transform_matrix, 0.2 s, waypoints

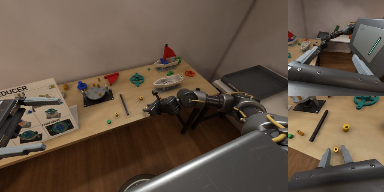R 510 -192 32, 61 35 -71, 50 -86 1, 34. L 335 144 369, -17 -97 -15, -98 18 -5, 110. Base. Camera 124 -28 618, 62 -23 -75, -35 -94 0
right matrix: 0.609 0.502 0.614 0.510 0.358 -0.865 0.352 -0.192 0.707 0.005 -0.707 0.032; gripper: 0.034
left matrix: -0.080 -0.983 -0.167 0.335 -0.140 0.177 -0.974 0.144 0.987 -0.055 -0.152 0.369; gripper: 0.110
base: 0.000 0.000 0.000

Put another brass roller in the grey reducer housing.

right matrix: 0.606 0.510 0.610 0.513 0.363 -0.860 0.359 -0.189 0.708 0.004 -0.706 0.024
